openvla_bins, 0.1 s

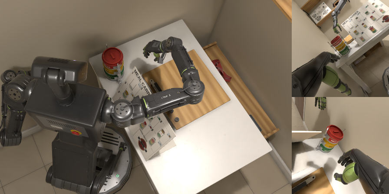R 30 -217 1659, -4 39 92, -87 -47 16, 34, tips 15 22 125, 21 71 126, 4 71 126, -12 71 122, -27 74 109. L -517 -85 1652, 31 25 92, -87 45 18, 96, tips 15 12 123, 21 -106 124, 4 -106 125, -13 -107 122, -28 -104 102. Base. Camera 1650, 4 -39 -92

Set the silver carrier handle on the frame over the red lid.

132 140 129 129 118 105 90 128 128 128 128 128 128 128 128 128 128 128 128 128 128 128 128 128 128 128 128 128 255 128 128 128 128 128 128 128 128 128 128 128 128 128 128 128 128 128 128
